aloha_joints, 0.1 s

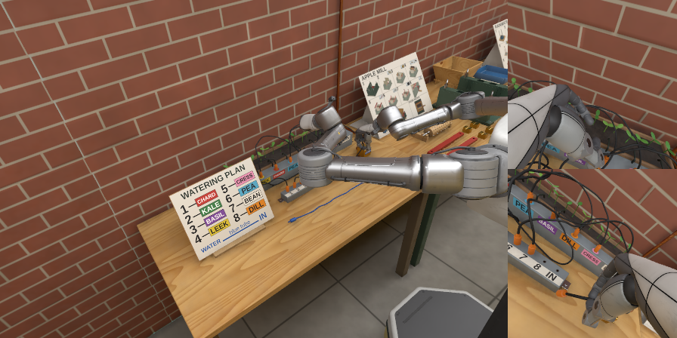R joints 55 39 -69 107 28 -79 81, 670 -90 109, 0 0 -100, 100 -1 0, 0, tips 18 43 123, 19 58 124, 7 49 68, -11 46 60. L joints 70 49 -78 97 28 -50 137, 806 91 258, 35 -64 -68, -85 -53 6, 11, tips 17 -31 122, 18 -71 124, 7 -47 80, -11 -44 71. Torso joints 764. Base. Camera -153 960 1003, 70 -39 -60, -56 -82 -12
[1.229, 0.856, -1.354, 1.695, 0.497, -0.870, 2.396, 0.11, 0.017, -0.031, 0.122, 0.018, -0.071, 0.124, 0.007, -0.047, 0.080, -0.011, -0.044, 0.071, 0.964, 0.685, -1.205, 1.863, 0.491, -1.387, 1.406, 0.00, 0.018, 0.043, 0.123, 0.019, 0.058, 0.124, 0.007, 0.049, 0.068, -0.011, 0.046, 0.060, 0.764, 0.000, 0.000, 0.000]

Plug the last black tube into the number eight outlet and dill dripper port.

[1.219, 0.886, -1.351, 1.694, 0.507, -0.841, 2.378, 0.10, 0.016, -0.032, 0.122, 0.018, -0.070, 0.123, 0.007, -0.047, 0.080, -0.011, -0.044, 0.072, 0.978, 0.642, -1.210, 1.838, 0.484, -1.401, 1.414, 0.00, 0.021, 0.068, 0.110, 0.025, 0.034, 0.108, 0.007, 0.048, 0.068, -0.011, 0.046, 0.060, 0.764, -0.002, -0.015, 0.001]
